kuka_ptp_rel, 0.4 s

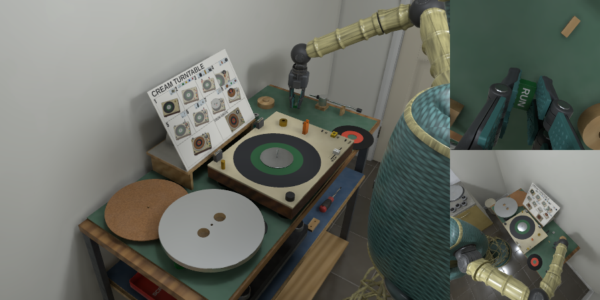R joints 123 58 31 91 -72 -60 -90, 745 -554 76, 1 -1 -100, 94 33 1, 19. Torso joints 719. Base. Camera 0 925 1042, 49 -63 -60, -80 -61 -1

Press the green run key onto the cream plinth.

PTP_REL {A1 11.40, A2 5.94, A3 -5.60, A4 16.21, A5 -7.31, A6 -2.32, A7 16.81}
GRIP(0.0)
SET_torso({t1 0.8})
